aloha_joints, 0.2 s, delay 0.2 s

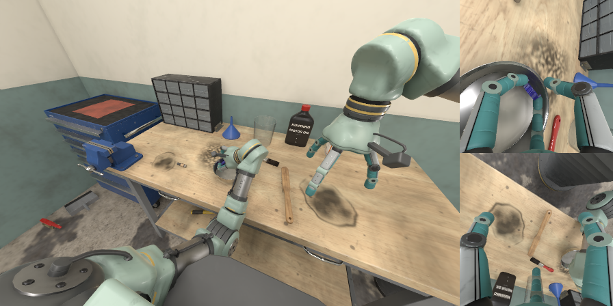R joints 111 25 -82 100 -114 129 123, 443 -86 1133, 0 0 -100, 0 100 0, 142, tips 0 -82 147, 71 41 147, -71 41 147. L joints 39 -11 -6 99 -4 -133 -93, 594 267 946, 41 65 -64, 34 55 76, 34, tips 0 23 145, 24 -11 146, -24 -11 146. Torso joints 348. Camera 107 33 1396, 74 31 -60, 38 -92 0
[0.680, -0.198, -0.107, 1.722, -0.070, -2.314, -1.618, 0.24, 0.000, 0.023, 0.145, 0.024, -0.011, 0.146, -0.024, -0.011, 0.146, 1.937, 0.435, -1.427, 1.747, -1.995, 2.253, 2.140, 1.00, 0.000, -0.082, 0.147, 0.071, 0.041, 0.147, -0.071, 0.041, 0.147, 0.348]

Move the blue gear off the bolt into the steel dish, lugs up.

[0.660, -0.216, -0.121, 1.735, -0.086, -2.319, -1.606, 0.13, 0.000, 0.022, 0.145, 0.019, -0.010, 0.145, -0.019, -0.010, 0.145, 1.937, 0.435, -1.427, 1.746, -1.995, 2.253, 2.140, 1.00, 0.000, -0.082, 0.147, 0.071, 0.041, 0.147, -0.071, 0.041, 0.147, 0.348]
